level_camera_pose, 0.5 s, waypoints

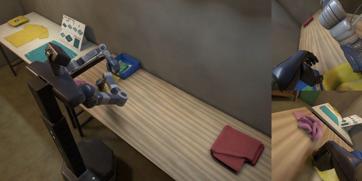R -410 1488 1581, 0 100 1, -74 0 68, 3, tips 15 34 125, 22 52 126, 4 52 126, -13 47 122, -28 49 109. L -285 1367 1683, 1 100 0, -79 1 61, 47, tips 15 -16 124, 21 -77 125, 4 -78 125, -13 -78 122, -27 -80 110. Base. Camera 2305, -4 69 72, 100 6 0
R397872645500600501426500568003t500500500i500500500m500500500r500500500l500500500 L429842671501600500421501561047t500500500i500500500m500500500r500500500l500500500 B500500500

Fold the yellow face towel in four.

R398871644500600500426500568000t503534484i497480491m501490495r500501500 L429842670501600500421501561046i500501500m500501500
